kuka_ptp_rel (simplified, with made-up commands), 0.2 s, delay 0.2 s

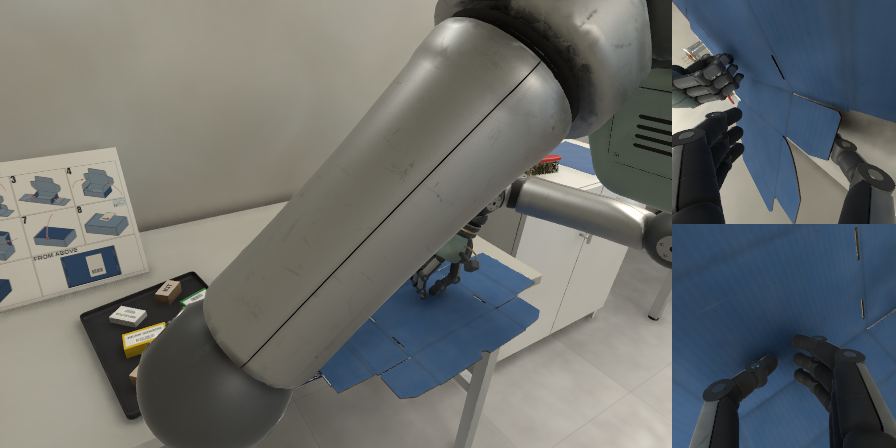R joints 3 1 -10 89 -71 -68 7, 438 -25 25, 10 36 -93, 25 90 37, 17, tips 0 -16 143, 23 18 146, 0 18 146, -23 18 146. L joints 3 48 -36 89 -28 15 -20, 482 173 60, 44 -77 -47, 43 64 -64, 95, tips 0 58 145, 23 -55 147, 0 -55 147, -23 -55 147. Torso joints 869. Base. Camera -91 509 577, 76 -43 -48, -48 -88 2

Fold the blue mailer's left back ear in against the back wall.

R: PTP_REL {A1 -0.10, A2 0.02, A3 -0.01, A4 0.08, A5 0.07, A6 0.04, A7 -0.06}
R: GRIP(22.9)
R: SET_thumb({thumb_x 0.0, thumb_y -3.7, thumb_z 1.8})
L: PTP_REL {A1 -3.98, A2 -0.01, A3 4.01, A4 5.41, A5 -1.12, A6 -3.54, A7 10.86}
L: GRIP(94.6)
